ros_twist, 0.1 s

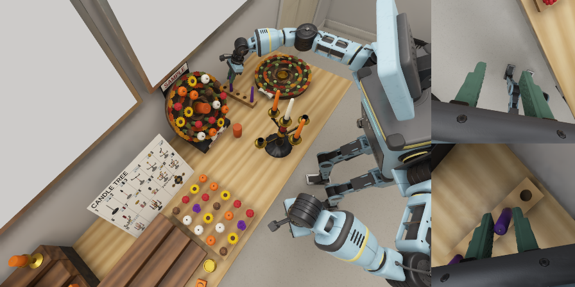R 689 -461 132, 33 13 -94, 33 -94 -1, 25. L 519 361 270, 0 0 -100, 10 -99 0, 44. Base. Camera 698 472 1113, 8 -46 -88, -99 3 -11

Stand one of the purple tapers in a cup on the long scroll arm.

right_twist: {linear: {x: 0.000, y: 0.000, z: 0.000}, angular: {x: 0.00, y: 0.00, z: 0.00}}
right_gripper: {position: 0.000}
left_twist: {linear: {x: 0.000, y: 0.000, z: 0.000}, angular: {x: 0.00, y: 0.00, z: 0.00}}
left_gripper: {position: 0.045}
cmd_vel: {linear: {x: 0.000, y: 0.000}, angular: {z: 0.00}}
